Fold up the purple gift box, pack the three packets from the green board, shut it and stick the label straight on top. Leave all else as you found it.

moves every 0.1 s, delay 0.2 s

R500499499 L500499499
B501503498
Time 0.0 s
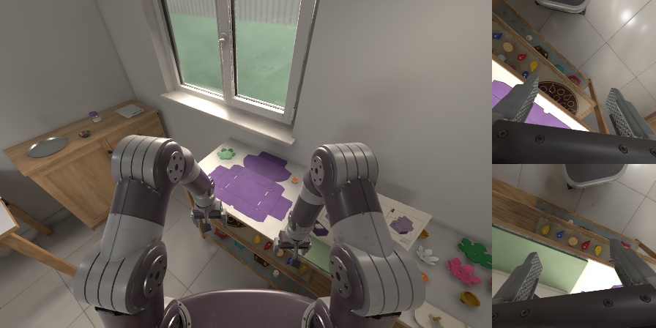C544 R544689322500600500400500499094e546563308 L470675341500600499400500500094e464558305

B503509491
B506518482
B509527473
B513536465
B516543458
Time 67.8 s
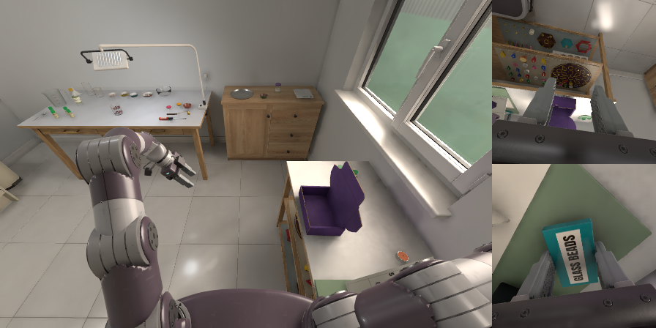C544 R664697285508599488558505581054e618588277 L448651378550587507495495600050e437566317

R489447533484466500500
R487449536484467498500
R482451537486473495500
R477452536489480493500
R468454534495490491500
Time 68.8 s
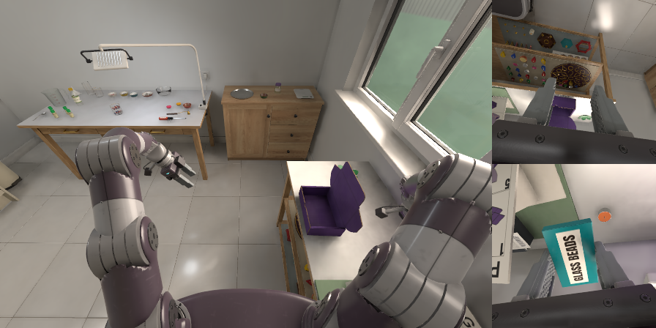C544 R635651318538590478521515597054e578555290 L448651377550587507495495600050e438566316

R444488524525530501500
R444496528522528505500
R447507533514520507500
R450516537506510508500
R458526541499498508500
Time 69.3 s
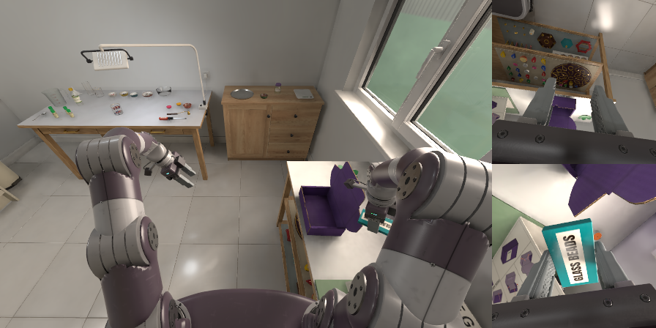C544 R605647333531595498565481574054e564549285 L448651378550587507495495600050e438566317

R466533543494488506500
R475538545492481504500
R483541546493476503500
R493543546495473503500
R503545544496471502500
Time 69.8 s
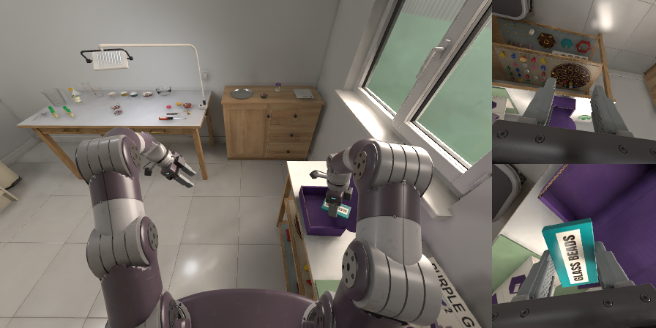C544 R588668359523597492542497591054e563564309 L448651377550587507495495600050e438566316

R513543540499472501500
R518537534501476500500
R513522520501485500500
hold
hold
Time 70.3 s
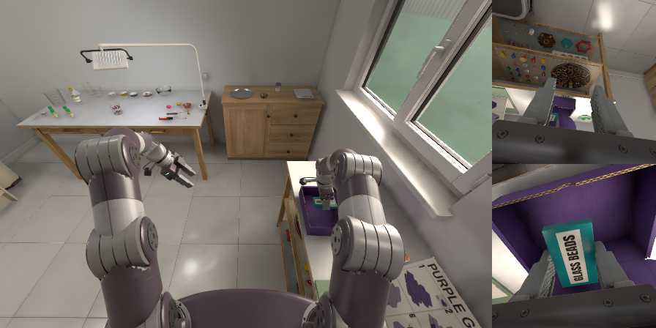C544 R593686375524597498504501600054e567585324 L448651377550587507495495600050e437566316

hold
hold
hold
R502515500
R504530499
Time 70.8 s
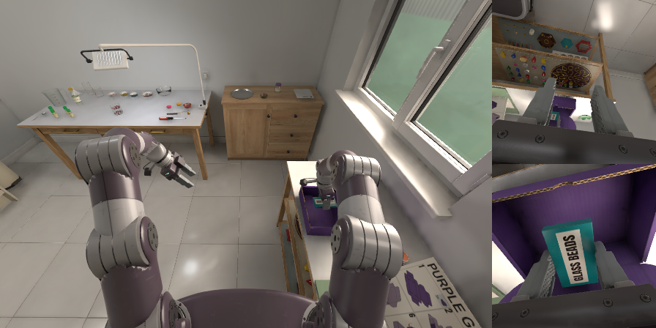C544 R593687376524597499504500600054e568585325 L448651377550587507495495600050e438566316

R505535499
R504533499
R503527498
R503519498
R501511498
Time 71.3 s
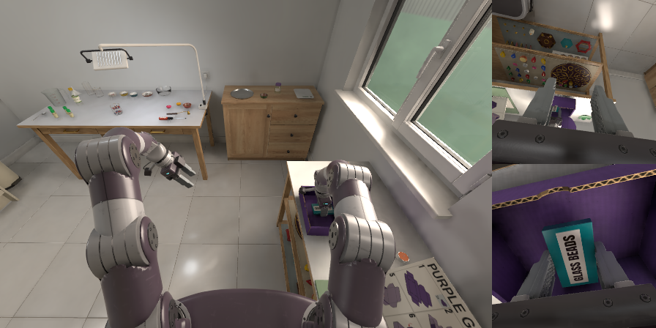C544 R595703376524597499504501600054e570598328 L448651377550587507495495600050e438566316

R500506499
hold
R500500500500500500520
hold
hold
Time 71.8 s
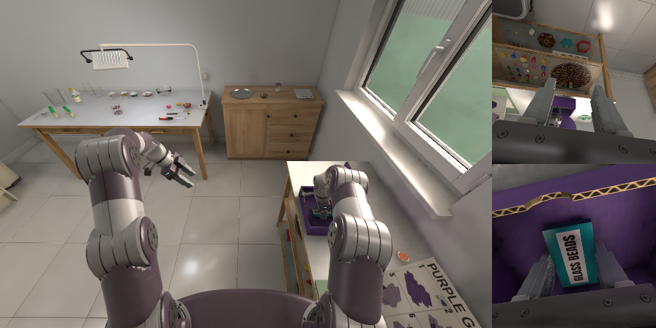C544 R596707376524597499504501600071e570601329 L448651377550587507495495600050e438566316

hold
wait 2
R497478494500498500500
R494456488499496500500
R493443482498493500500
R494438477498490500500
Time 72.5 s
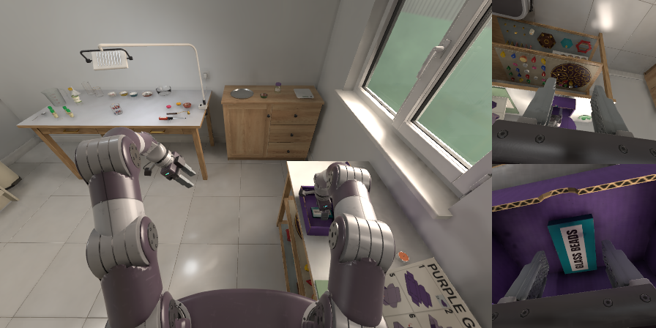C544 R595698373524597499500501600074e569592326 L448651377550587507495495600050e437566316

R497437474500488499500
R501437474502487498500
R506437475505489498500e495448457 Le501501501
R512438476507492497500
R521440476509498496500
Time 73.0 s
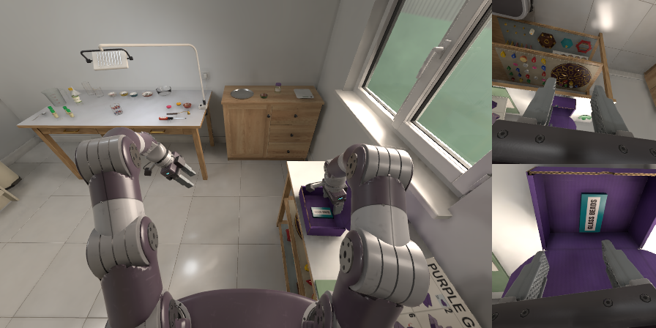C544 R594664361526596509479497598074e566562306 L448651377550586507495495600050e438566316

R530443476511505497506
R539452474512515499500
R547462471512525502500
R552475467511532505500
R555486464510537507500
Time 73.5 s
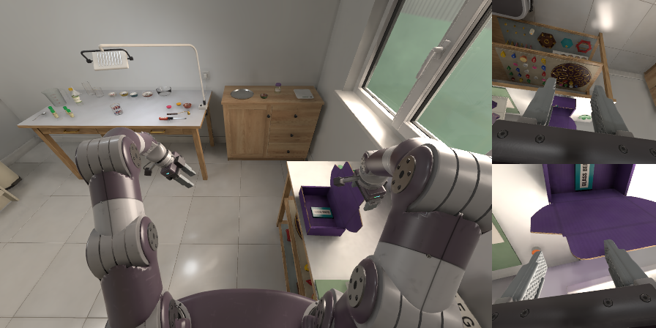C544 R612637348532592524496476597080e565547283 L448651378550586507495495600050e438566317

R554495460509539509500
R551502456508539510500
R548507452507539510500
R545511449506538509500
R541514446505535508500
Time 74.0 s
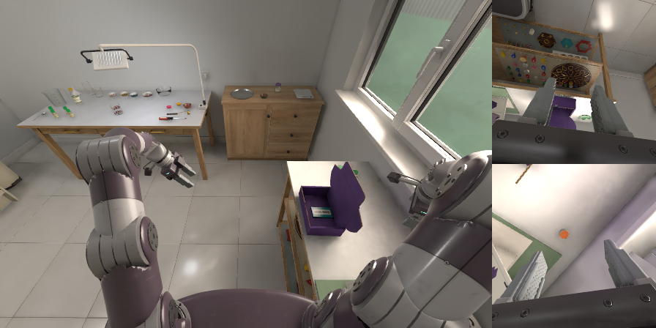C544 R643636324529594516569468565080e576548278 L448651377550586507495495600050e437566317

R537516444503532508500
R532518442502528507500
R528520440500523506500
R522522437498517505500
R516523436496512504500
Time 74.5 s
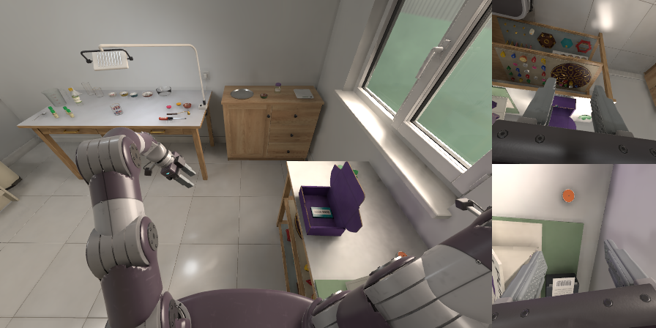C544 R660645297521597508595477522080e591554272 L448651378550587507495495600050e437566317

R511524435495507504500
R506526435494503504500
R502527434493501504500
R499527435493499504500
R497527435494498504500
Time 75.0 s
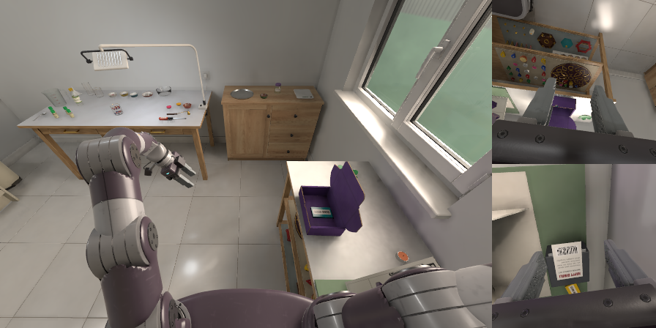C544 R666661259512599496598488513080e602561260 L448651378550587507495495600050e437566317

R496527436495499503500
R496527436496503502500
R496526436497506502500
R496524439499510500500
R497520447500512498500
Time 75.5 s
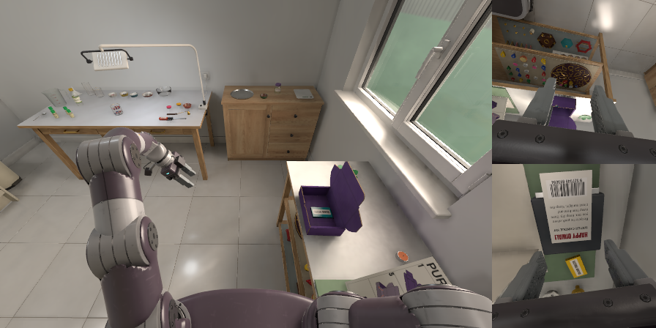C544 R665676224506599490599495509080e610572244 L448651378550587507495495600050e437566317

R498511467500508499500
R499503488
hold
R499499500499500499500
hold
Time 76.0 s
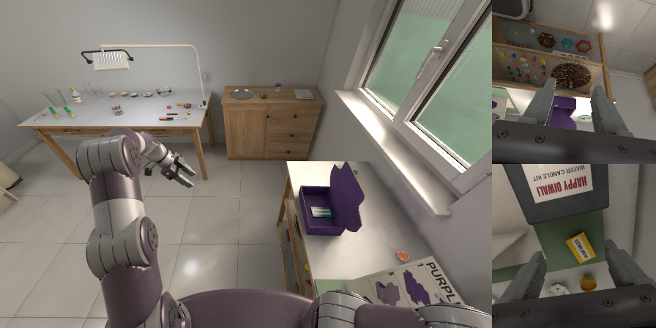C544 R665680213506599490600494499080e612577236 L448651378550587507495495600050e437566317

hold
R502509485500494501486
R505520472500489503500
R506528470499487503500
R505533476499486503500
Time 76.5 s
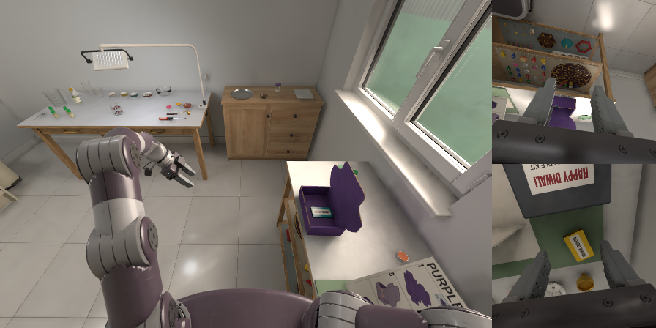C544 R666684207506599490600495508066e614582232 L448651378550587507495495600050e438566317

R503536483499486502500
R501537488499488502500
R501529493500493501500
R501519497500497500500
R499512498
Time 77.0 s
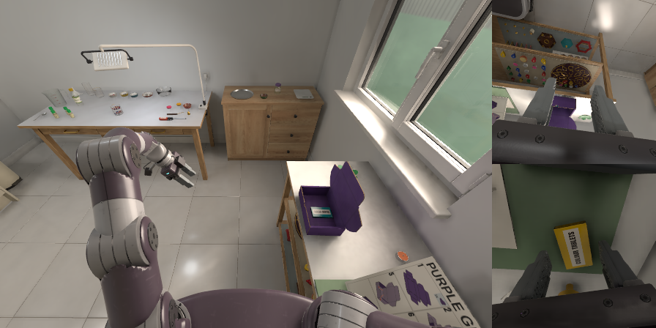C544 R668703199502600491596500529066e619600226 L448651378550587507495495600050e437566317

R499507499
hold
R499500500500500499476
hold
hold
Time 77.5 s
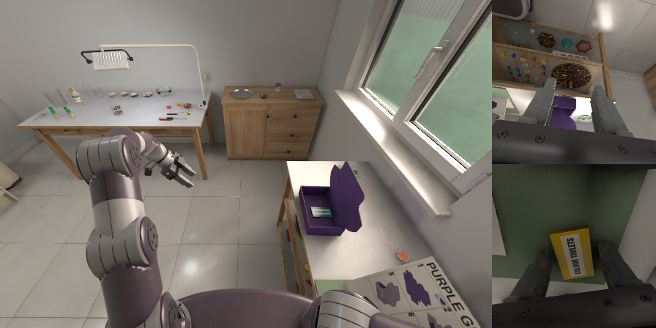C544 R668707198503599490595500530058e619603226 L448651378550587507495495600050e437566317

hold
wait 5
R499498501
hold
R499499500
hold
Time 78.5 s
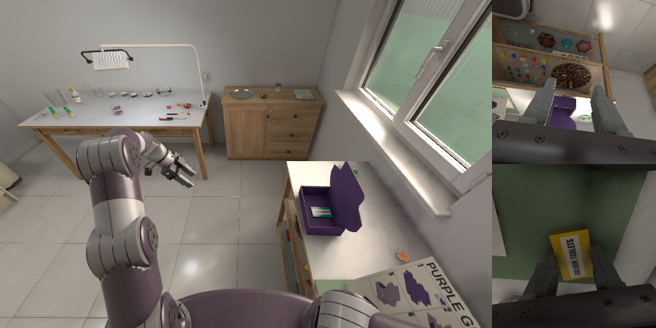C544 R668707199503599490595500530044e619603226 L448651378550587507495495600050e437566317

R499496500499499500500
R499479503498495501500
R499460508496488502500
R501449515493477503500
R502446521489468505500
R505450527487463505500
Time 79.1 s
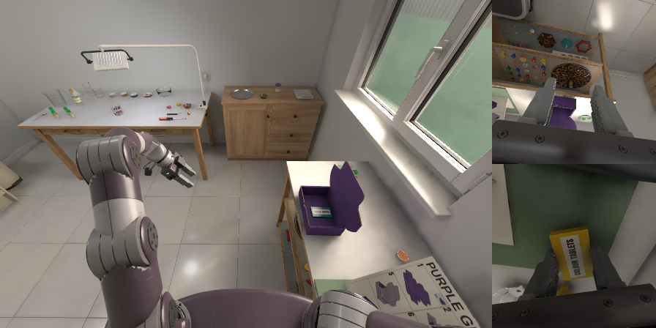C544 R668695201503599486590503543044e617590231 L448651378550587507495495600050e437566317

R509455532487462505500
R510458538486462504500
R510460544486463504500
R508463550487465503500
R505467554488468503500
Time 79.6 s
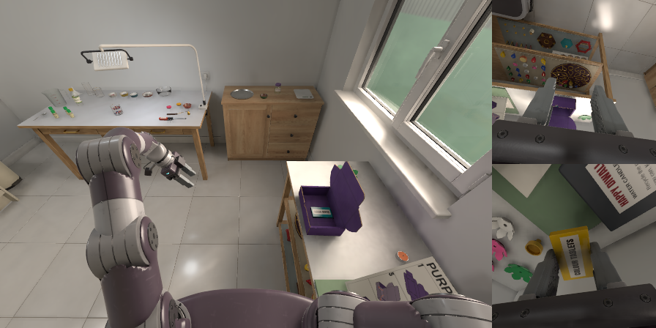C544 R673668221515592464536529589044e610571249 L448651378550587507495495600050e437566317

R501471558489472502500
R497475560491476501500
R492478561493480500500
R488481560494483499500
R484483561495485499500
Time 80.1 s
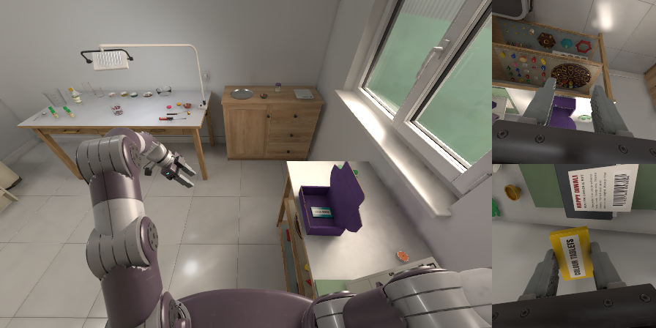C544 R673653253533585458489547587044e600561267 L448651378550587507495495600050e437566317

R480485560497487498500
R477485559499488497500
R474486558500489498500
R470487557501490498500
R468488557503491497500
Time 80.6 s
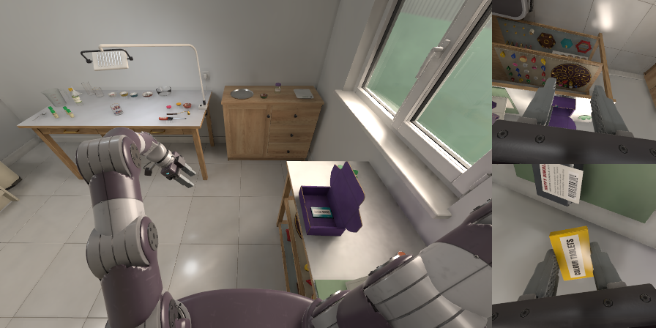C544 R661644287547580463470554579044e587556279 L448651378550587507495495600050e437566317

R466488555505491497500
R464487554506491498500
R461486553508491499500
R459486552509491499500
R458487550510492500500
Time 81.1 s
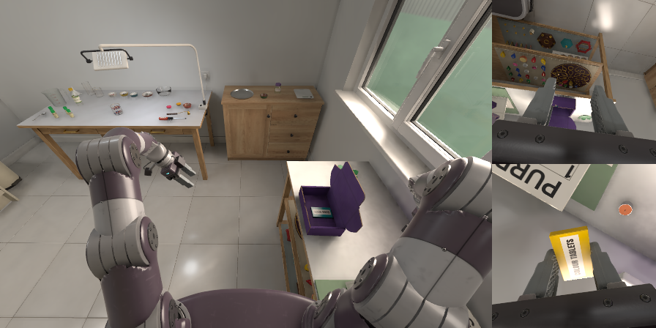C544 R642637318557580479459549577044e573552285 L448651377550587507495495600050e438566316

R456488550511492502500
R453491549511492504500
R450496547511494505500
R449504544511497507500
R449513541511500510500
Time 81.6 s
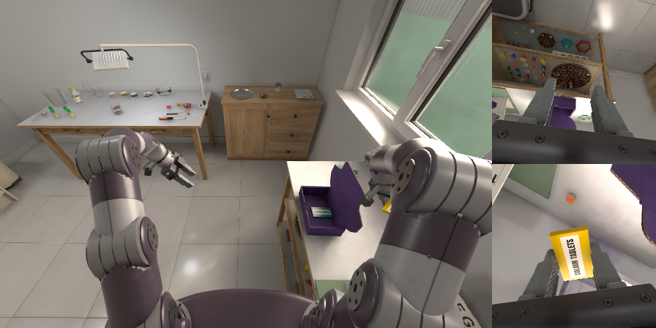C544 R617632345556583503447533578044e563549287 L448651377550587507495495600050e438566317

R452526537509506512500
R457539533507512514500
R469550528505518514500
R480558524504522513500
R491562521504525511500
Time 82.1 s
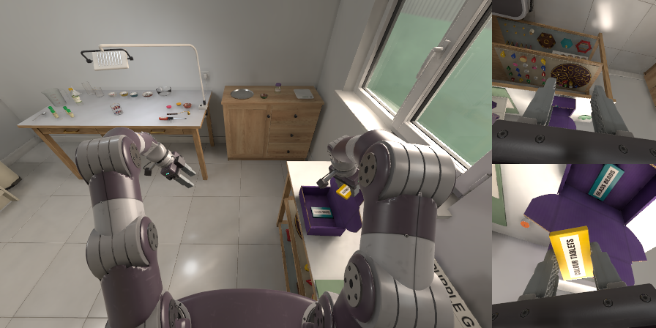C544 R594645363541591509453513587044e560558302 L448651377550587507495495600050e438566317

R500561520504527510500
R507557519505526508500
R510549517505522505500
R507529510503514503500
hold
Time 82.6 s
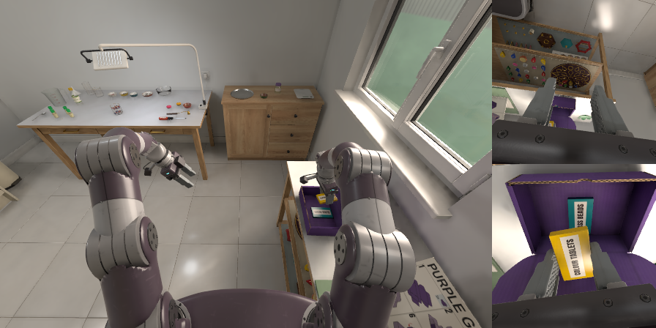C544 R592678374526597499496502600044e566581322 L448651377550587507494495600050e438566316

R500500499
hold
hold
hold
R501500499
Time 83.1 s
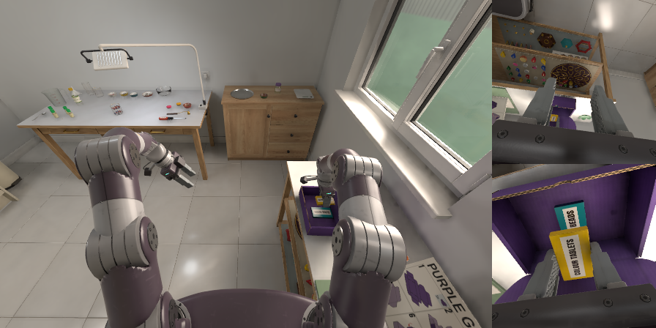C544 R593682376524597499504500600044e567584323 L448651377550586507495495600050e438566316

R501500499
hold
hold
R502515499
R504530499
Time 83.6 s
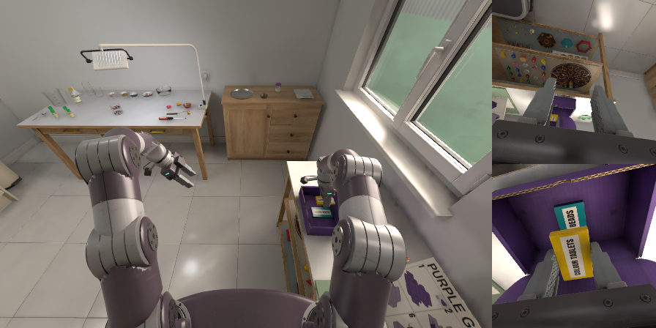C544 R593683376524597499504500600044e567584323 L448651377550587507495495600050e438566316

R505536499
R504534498
R503526498
R502518498
R501512498
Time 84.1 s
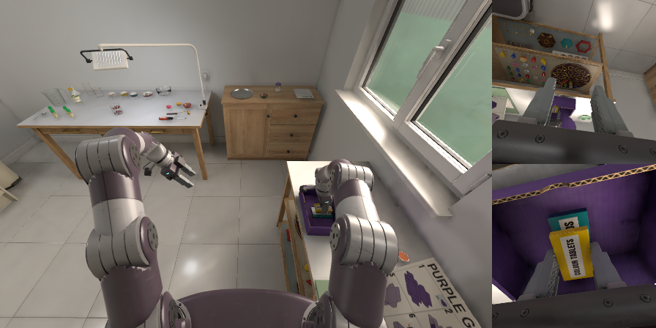C544 R596700376524597498504501600044e570596327 L448651377550587507495495600050e438566316

R500507499
hold
R500500499501500500520
hold
hold
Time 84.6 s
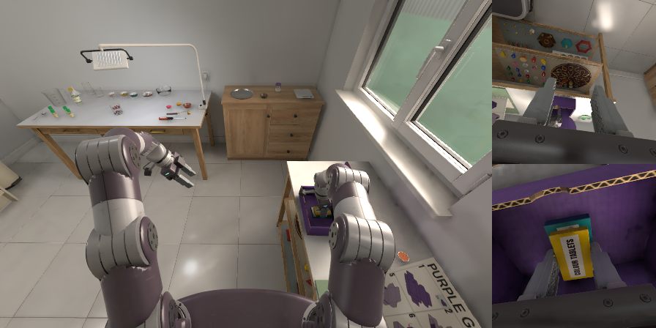C544 R596704376524597499504500600058e570599328 L448651377550587507495495600050e438566316

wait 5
R499498499
hold
hold
hold
R498480497499499500516
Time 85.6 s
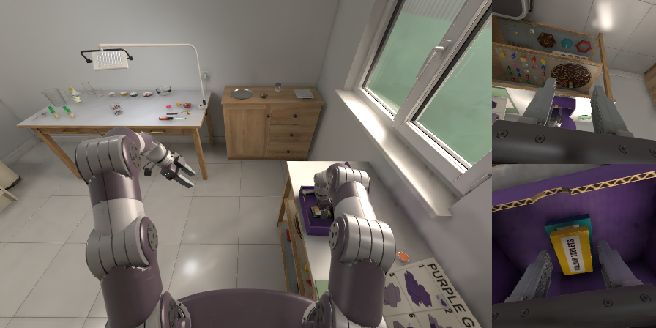C544 R596704376524597499504500600064e570599328 L448651377550587507495495600050e438566316

R494463494498498499500
R489463482494494497500e489466493 Le501501501
R485471467490491497500
R486472457491499502500
R488473454493509506500
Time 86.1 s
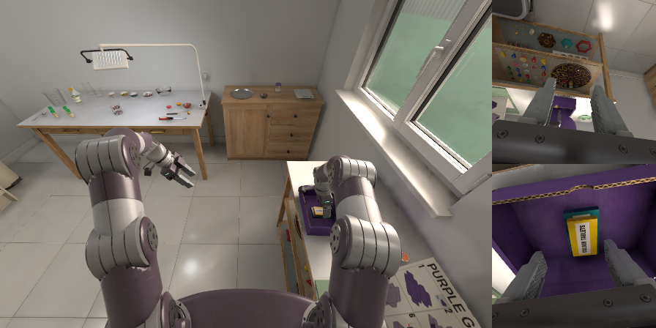C544 R591688366527596492495509599080e566585324 L448651377550586507495495600050e438566316

R494483469496508505500
R498494488498503502500
hold
hold
hold
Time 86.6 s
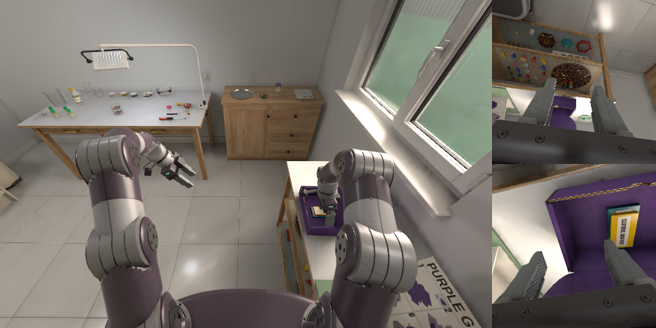C544 R588682356521597486503514599080e566576318 L448651377550587507495495600050e438566316

R498498499501500501500
R493496503503500504500
R487493509507499507500
R482489515511499509500
R478483520515499511500
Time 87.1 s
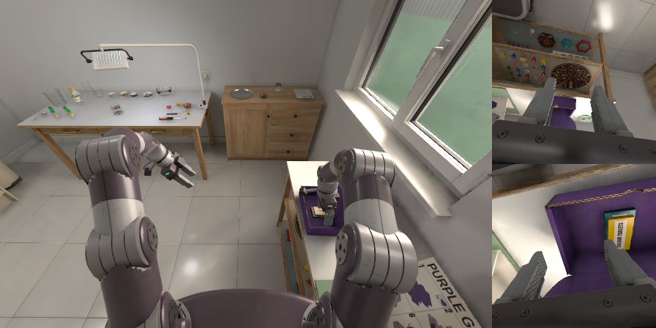C544 R585681358516598491502509600080e566574317 L448651377550587507495495600050e438566316

R478475526520498512500
R481466531524499510500
R488458534527501507500
R497450533529503503500e496477474
R509444528529507498500e495475472
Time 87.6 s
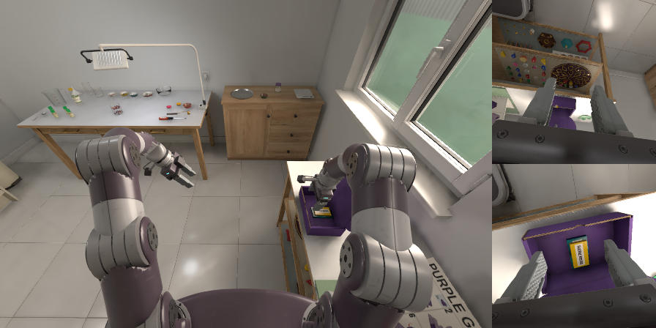C544 R575666373498596529501471596080e564563307 L448651377550586507495495600050e438566316

R521441518527510493500e494476470 Le500501502
R531443505523513489500e493480467
R538448491517517487500e492483467
R541455478511519486500e492484468
R540464466505520487500e492486470
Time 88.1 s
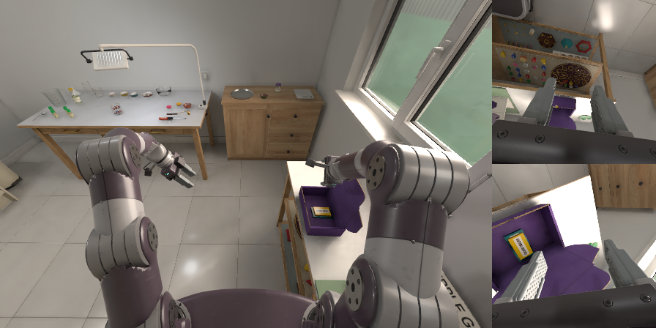C544 R587635381520571567510430571080e561551289 L448651377550586507495495600050e438566316

R536474458500520489500e492489472
R530482454496518491500e493491475
R522489456494516494500e494493479
R515494461494513497500e495495483
R509497469494510498500e496497488
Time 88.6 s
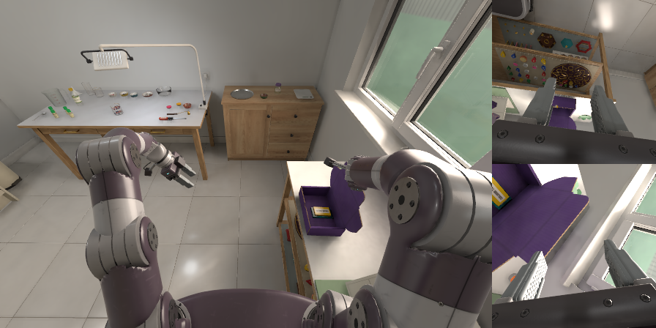C544 R605622360554564555520427565080e556545273 L448651378550586507495495600050e438566317

R505499479495507499500
R502500490
hold
hold
hold
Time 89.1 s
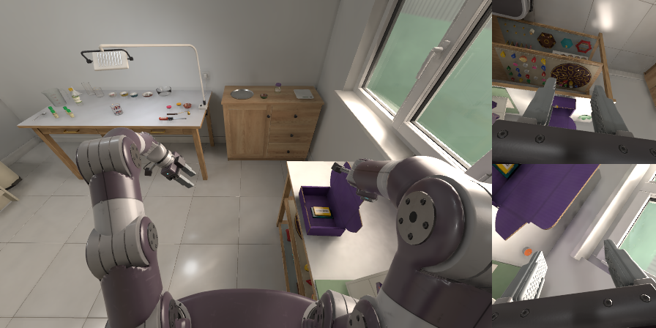C544 R608622350560566545526431568080e555544269 L448651378550586507495495600050e438566317

hold
B500500498
R500499499 B500501492
B501504483
B503506473
B503508464
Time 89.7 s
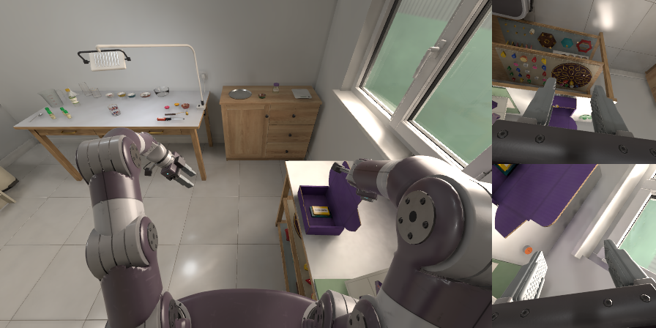C544 R607622350560566545526431568080e555544270 L448651378550587507495495600050e437566316

B504510456
B505511449
B505512442
B505514436
B506515430
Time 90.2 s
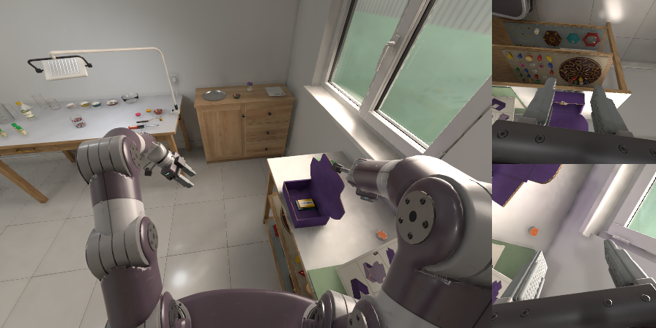C544 R608622350560566545526431568080e555544271 L448651378550587507495495600050e437566315

B507516426
B508516423
B508517422
B508517420
B507517420
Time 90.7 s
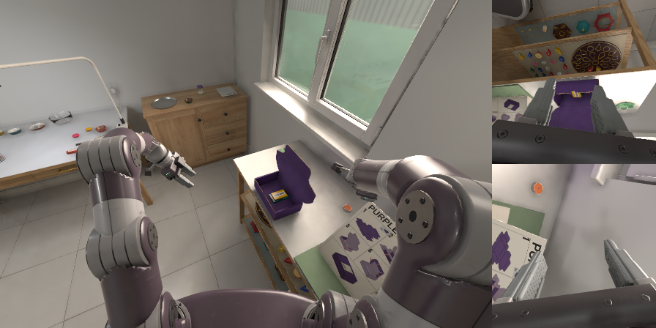C544 R608622350560566545526431568080e555544271 L448651378550587507495495600050e436566314

B507517421
B507516424
B507515427
B506515432
B506514438
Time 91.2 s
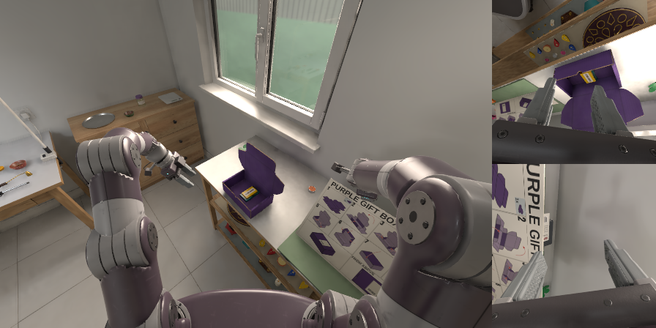C544 R608621350560566545526431568080e555544270 L448651378550587507495495600050e438566317

B505512443
B505510450
B504509458
B503507466
B502505475
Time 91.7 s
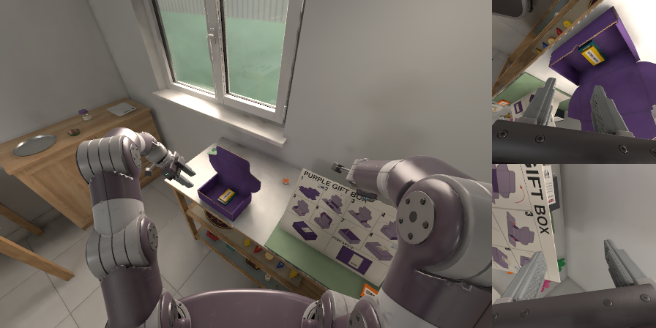C544 R608622350560566545526431568080e555544270 L448651377550587507495495600050e437566316

B501504484
hold
hold
hold
hold
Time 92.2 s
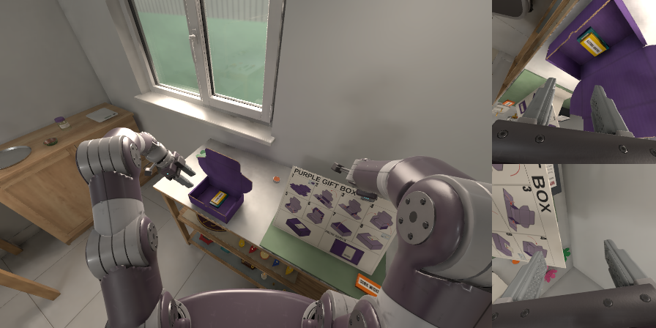C544 R608621350560566545526431568080e555544269 L448651377550586507495495600050e438566317

R505521480493510504500e505498514 Le501501501
R509543461487519507500e510500526
R509551456485520509500e513504530 Le500500501
R506553455486519511500
R505554456485522511500
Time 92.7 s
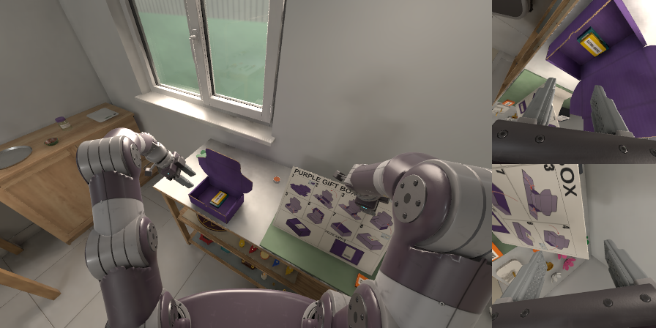C544 R611640335560579517550448569080e559545278 L448652377550586507495495600050e438567317

R505554458482525511500
R504553458480521511500
R502551458480512511500
R498547457484494511500
R494545458489478512500
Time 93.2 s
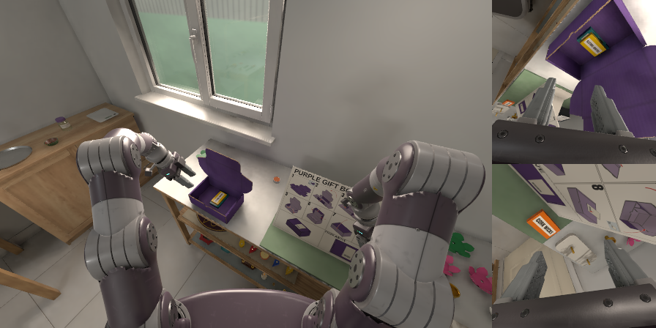C544 R614668314542586472578481559080e573558299 L448652377550587507495495600050e438567316

R491546469495477511500
R489545482499484509500
R493528493500491505500
R497509499
R499500500
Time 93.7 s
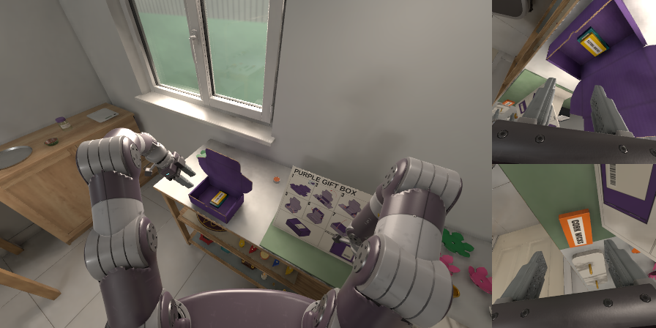C544 R610691301536590475557500582080e581571304 L448652378550587507495495600050e437567317

hold
hold
hold
R507509498500500500486
R514520497
